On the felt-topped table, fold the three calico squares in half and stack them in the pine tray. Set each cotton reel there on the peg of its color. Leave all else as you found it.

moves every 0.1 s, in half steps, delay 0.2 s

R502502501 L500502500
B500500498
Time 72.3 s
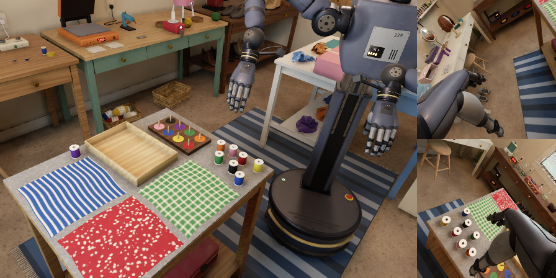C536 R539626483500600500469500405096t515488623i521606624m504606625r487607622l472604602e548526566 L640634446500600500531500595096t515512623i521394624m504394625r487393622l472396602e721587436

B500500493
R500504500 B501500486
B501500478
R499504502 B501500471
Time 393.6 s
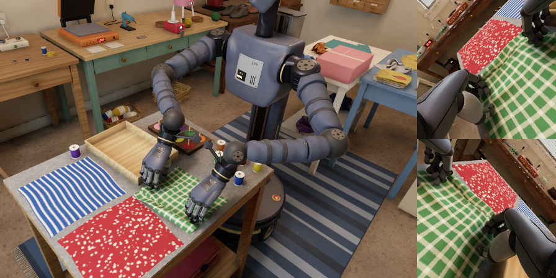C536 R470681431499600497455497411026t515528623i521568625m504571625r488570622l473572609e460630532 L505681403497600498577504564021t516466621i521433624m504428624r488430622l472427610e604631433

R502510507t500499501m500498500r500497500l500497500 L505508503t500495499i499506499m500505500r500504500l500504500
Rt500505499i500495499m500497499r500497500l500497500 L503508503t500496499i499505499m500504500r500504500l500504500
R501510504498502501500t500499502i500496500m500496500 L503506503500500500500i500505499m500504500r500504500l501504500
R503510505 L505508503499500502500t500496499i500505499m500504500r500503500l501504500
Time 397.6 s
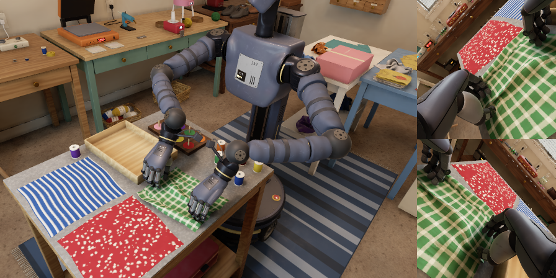C536 R471680432498600497455496411033t515520624i521568625m504568625r488569622l473571609e459631533 L506680404497600498577504564030t515477624i521432625m504432625r488431622l472430610e606631433

R501508496t500490500i500505500m500505500r500505500l500505500 L499508498502502499500t500512500i500495500m500495500r500495500l500495500
R501508498501500498500t500492501 Lt500509501
R501506498t500494501 L499506498i500498500
R499500498502498499500t500497501 L499500498501500498500t500501501i500501500m500501500r500503500l500502500
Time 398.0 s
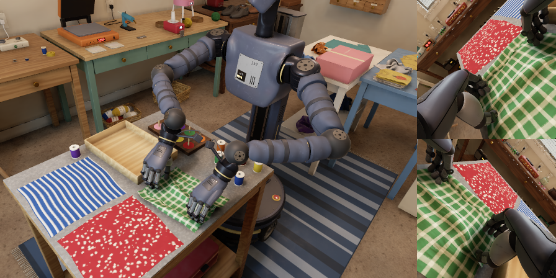C536 R471680431498600498456497410042t515515623i521572625m504572625r488573622l473575609e460631532 L506680403498600499577502563042t515485623i521427625m504427625r487427622l472425610e605631433

R499494496504498499500t501499501 L499494498503500497500t500490500i500504500m500503500r500506500l500506500
R499486496502500499500t500502500 L497486497t501480498i500507499m500505499
R501482498t500509499i500496499m500498499r500494500l499494500 L499482498t501475495i499510498m500506498
R500486500t501519497i500492498m500496499 L500486500t499502500i500496500m500497500r500495500l500495500
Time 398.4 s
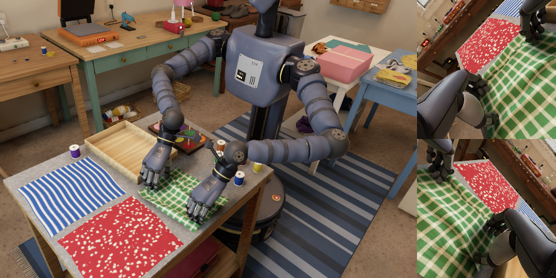C536 R470680431500600500456500410049t515511625i521575625m504575625r488575622l473577609e460630531 L506680403500600500578500563044t515486625i521427625m504427625r487428622l472426610e604631432

R500494500t500504500i500501500m500500501r500501500l500501500 L500492500i500493501
R500500500t500504500i500499501m500499501r500497500l500498500
Rt499495501i500505501m500502500r500504500l500504500 Lt500505501
Rl500503500
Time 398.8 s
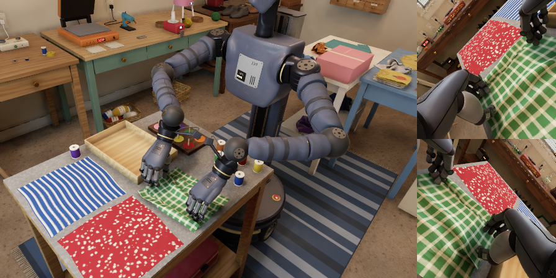C536 R471677431500600500456500410032t516524623i521570624m504572625r488571622l472573609e460628531 L505677403500600500578500563033t515476624i521428625m504427625r487426622l472425610e604630432

Rm500502500
R502502501502500499500 L500504500501500498500
R504506501509500496500 L501506502506500491500
R506510500516500494500 L505510505510500486500
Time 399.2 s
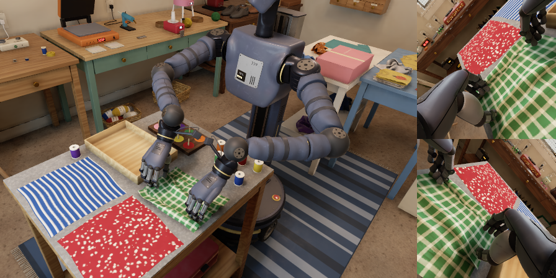C536 R471677431500600500456500410039t515520624i521574625m504574625r488575622l473577609e460628531 L505677402500600500578500563040t515481625i521426625m504426625r487425622l472423610e604629432

R506512502514500493500 L505512505510500486500
R506512502510500494500 L503516503507500489500
R501512502 L501514502
R500512500 L499510502
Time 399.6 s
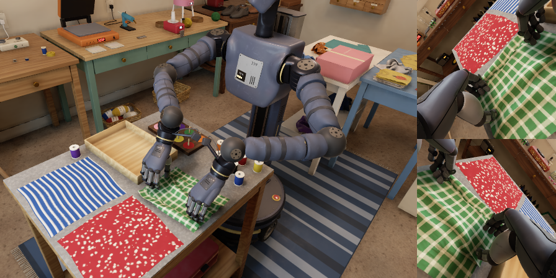C536 R472678431504600509456510411040t515520624i521575625m504575625r488575622l473577609e463628528 L506678403508600506577490563040t515481625i521426625m504426625r487425622l472423610e601629432

R498508499 L498506499
R497504495 L497504495
R494504492 L496504493
R492504490 L492504492
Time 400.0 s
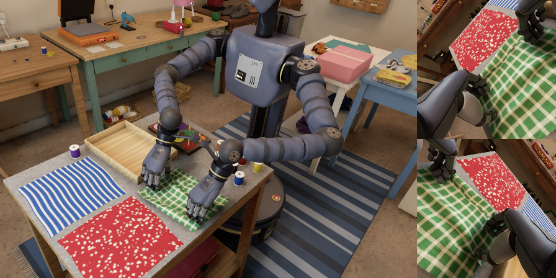C536 R472680431505599511456512411040t515520624i521574625m504574625r488575622l473577609e464628528 L507680403510599507577488563040t515481625i521426625m504426625r487425622l472423610e600629432

R491504489e505480491 L491504489i500498501
R489504489 L491504487
R489504487i500502501 L491504487i500497501
R493504488e509484488 L491504487
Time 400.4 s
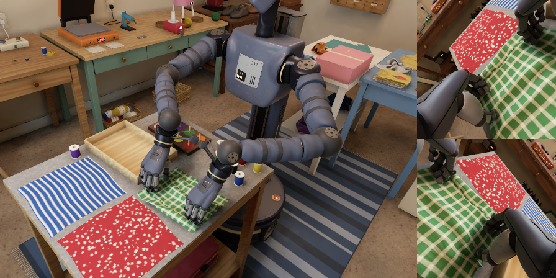C536 R471680430505599511457512411039t515520624i521573625m504574625r488575622l473577609e466627526 L505680402510599507577488563040t515481625i521427625m504426625r487425622l472423610e598630432

R492504490 L492506490i500496501
R492504492i501503500 L494506490
R495504495i501504500 Li501495500
R497504495
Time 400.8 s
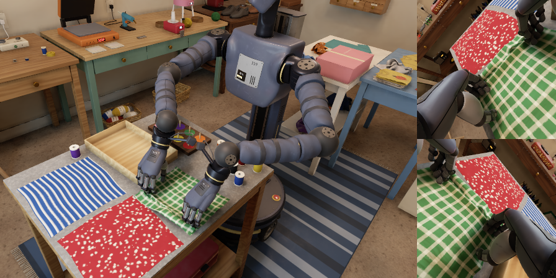C536 R469680427505599511456512411039t515519624i521573625m504574625r488575622l473577609e467625524 L503680400510599507577488562039t515481625i521428626m504426625r487425622l472423610e595630432

R499506498495500503500 L501508498497500505500i500494500
R500506500490500506500i500503501 L502508501494500509500
R501508502488500505500 L502508501494500509500
R499508502488500505500 L502508501494500509500
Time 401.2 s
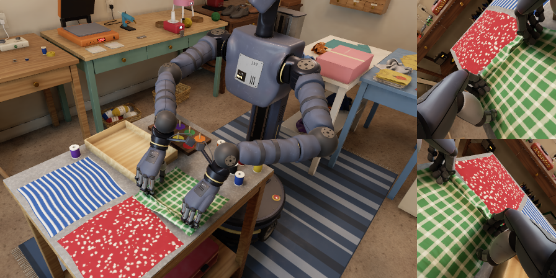C536 R468680426504599509456510411040t515519624i522575625m504574625r488575622l473577609e468625524 L503680399508599506577490562040t515481625i521426625m504426625r487425622l472423610e596630432

R499508502491500504500e484508514 L502508501494498509500
R499506502493500502500e489508509 L502508501494500507500e515492498
Ri499501500 L499506502497500503500e509490498
R500506500 L500506500e502494499
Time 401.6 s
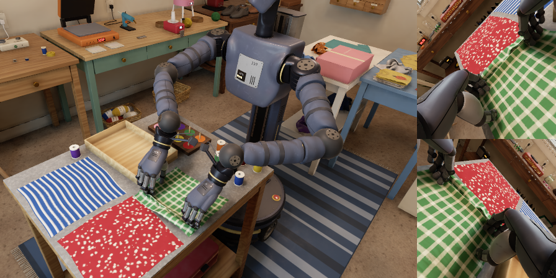C536 R468680427500600500456500410041t515519624i521575626m504575625r488575622l473577609e463628528 L503680399501600500578499563041t515481625i521424625m504426625r487425622l472423610e601631432

Li500502500
Li500503500
Ri500499499 Li500503500
R498506499 L500508500i500502500
R498506499499500502500r500497500l500497500 L500508500498500501500r500503500l500502500
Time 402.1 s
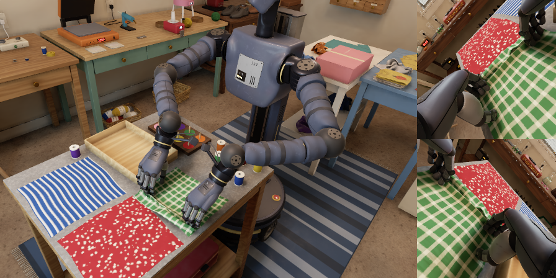C536 R468680427500600499456499410041t515519624i521576626m504575625r488575622l473577609e463628528 L503680399500600500578500563042t515481625i521424626m504426625r487425622l472423610e601630432

R499508502t501508499i500496500m500498500r500494500l500494500 L502508501t501492499i500504499m500501500r500505500l500505500
R501508502t501516497i500492499m500496499l500495500 L503510503t501484497i500508498m500503499
R501508502t502523494i500488498m500494498 L503510503t502477495i500511498m500506499r500503500
R499506502t501515497i500492499m500495499r500497500l500497500 L504508501t502479494i500510498m500506499r500503500l500502500
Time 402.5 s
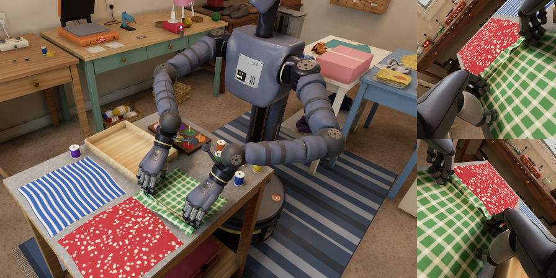C536 R469680427499600499456499410037t515522624i521573625m504574625r488571622l473573609e463628528 L503680399499600499578501563038t515479624i521427625m504426625r487429622l472427610e601630432

R501504504498500499500t501512497i500492499m500494500r500497500l500496500 L504506501t502486496i500507499m500506499r500504500l500503500
Rt500503500i500495499r500496500l500495500 L505506503t501493498i500506499m500506499r500505500l500505500
R503504505t500506498i500493498m500494499r500495500l500495500 L505504505t500496500m500506500r500504500l500505500
R503504505t500504499i500496499r500495500l500496500 L503504503499500502500i500503500m500505500r500504500l500504500
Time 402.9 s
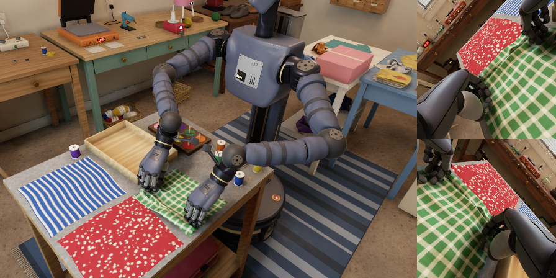C536 R469681428499600498456498410007t517542619i521562623m504567624r488567622l473569609e462628529 L504681399499600498578502563006t517456619i521439623m504433624r487433622l472430610e602631432

R501504504t500502500i500497500l500497500 L503504503t500498500i500503500m500504500r500504500l501504499
R501502504t500503500i500496500m500497500r500497500l500497500 L505504503t500498500i500504500m500504500r500504500l501504499
R503504505499500502500t500504499m500497500 L505504503r500503500l500504500
R503504505t500506498i500494499m500497500r500497500l500497500 L503504503t500497499i500504499m500503500r500503500
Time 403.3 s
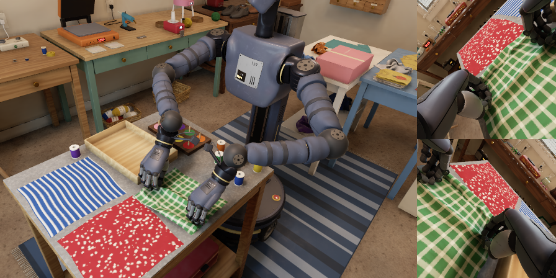C536 R469681429499600498456498410001t517544620i521559623m504562623r488561622l473563609e461628530 L505681400498600498578503563000t517454619i521442623m504438624r487439622l473437609e604631432

R501504504t501507498i500493498m500497500l500497500 L503504503500500500500m500503500r500503500l500503500
R501504504t501505498r500497500 L503504503t500499500
R501504502t500503499i499494498l500498500 Lt499501501i499502500m500501500r500502500
Rt500500501i499496499m500499500r500498500l500498500 L502504501t499503502l500501500
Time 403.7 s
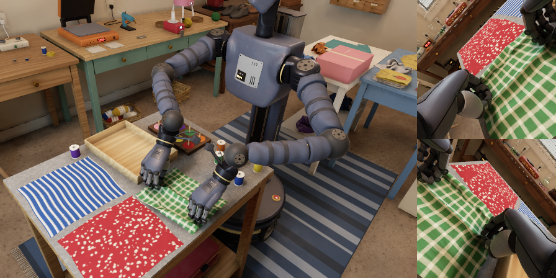C536 R469681429498600498456497410000t516546620i521559624m504559623r488558622l473560609e460629531 L505681401498600498578503563000t517453619i521443623m504442624r487442622l472440609e605631432

Rt499497502i499497500m500500501 Lt499505503i500500501m500499501l500501500
Rt500495502i500498500 Lt499506502r500501500l500502500
Rt500495502r500498500l500499500 Lt500505502r500502500
Rt500495502i500499500l500498500 Lt500504501i500499500l500502500
